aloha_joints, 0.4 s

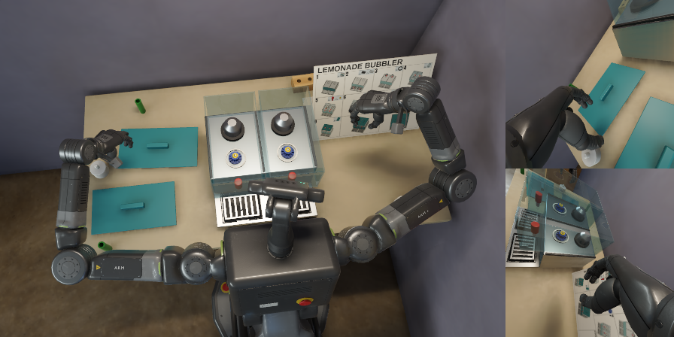R joints 118 67 -55 101 115 -101 -9, 438 -306 302, -4 -6 -100, 57 82 -7, 29, tips 15 25 124, 24 69 126, 7 69 126, -10 40 66, -22 39 59. L joints 128 87 -91 98 103 -79 -16, 480 456 169, -6 3 -100, -88 48 7, 66, tips 15 -6 125, 24 -87 126, 6 -88 126, -10 -40 66, -21 -39 60. Torso joints 112. Base. Camera -74 98 1343, 36 -5 -93, -12 -99 1
[2.238, 1.519, -1.585, 1.708, 1.805, -1.372, -0.281, 0.69, 0.015, -0.006, 0.125, 0.024, -0.087, 0.126, 0.006, -0.088, 0.126, -0.010, -0.040, 0.066, -0.021, -0.039, 0.060, 2.067, 1.177, -0.957, 1.766, 1.999, -1.770, -0.162, 0.30, 0.015, 0.025, 0.124, 0.024, 0.069, 0.126, 0.007, 0.069, 0.126, -0.010, 0.040, 0.066, -0.022, 0.039, 0.059, 0.112, 0.000, 0.000, 0.000]

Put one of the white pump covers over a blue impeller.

[2.103, 1.520, -1.624, 1.417, 1.889, -1.289, -0.631, 0.69, 0.015, -0.006, 0.125, 0.024, -0.087, 0.126, 0.006, -0.088, 0.126, -0.010, -0.040, 0.066, -0.021, -0.039, 0.060, 2.067, 1.176, -0.957, 1.766, 1.999, -1.770, -0.162, 0.31, 0.015, 0.025, 0.124, 0.024, 0.069, 0.126, 0.007, 0.069, 0.126, -0.010, 0.040, 0.065, -0.021, 0.039, 0.059, 0.112, 0.000, 0.000, 0.000]
